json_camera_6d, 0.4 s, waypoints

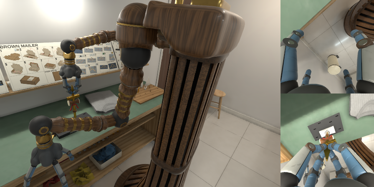R -442 -20 1036, -10 89 44, 94 23 -26, 12, tips 0 -16 180, 16 0 180, 0 16 180, -16 0 180. L -430 382 768, -10 89 44, 56 -32 76, 195, tips 0 110 179, 110 0 179, 0 -110 179, -110 0 179. Base. Camera 791, 10 -89 -45
{"right": {"position": [-0.442, -0.020, 1.036], "rotation": [0.335, -0.387, 0.859, 0.937, 0.233, -0.260], "gripper": 0.012, "thumb": [0.000, -0.016, 0.180], "index": [0.016, 0.000, 0.180], "middle": [0.000, 0.016, 0.180], "ring": [-0.016, 0.000, 0.180]}, "left": {"position": [-0.430, 0.382, 0.768], "rotation": [-0.824, -0.322, 0.467, 0.559, -0.320, 0.765], "gripper": 0.195, "thumb": [0.000, 0.110, 0.179], "index": [0.110, 0.000, 0.179], "middle": [0.000, -0.110, 0.179], "ring": [-0.110, 0.000, 0.179]}, "base": [0.000, 0.000, 0.000]}

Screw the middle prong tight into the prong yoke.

{"right": {"position": [-0.442, -0.019, 1.036], "rotation": [0.334, -0.388, 0.859, 0.937, 0.233, -0.260], "gripper": 0.000, "thumb": [0.000, 0.006, 0.168], "index": [-0.011, 0.002, 0.163], "middle": [0.001, -0.011, 0.162], "ring": [0.012, -0.002, 0.162]}, "left": {"position": [-0.430, 0.382, 0.768], "rotation": [-0.824, -0.322, 0.467, 0.559, -0.319, 0.765], "gripper": 0.195, "thumb": [0.000, 0.110, 0.179], "index": [0.110, 0.000, 0.179], "middle": [0.000, -0.110, 0.179], "ring": [-0.110, 0.000, 0.179]}, "base": [0.000, 0.000, 0.000]}
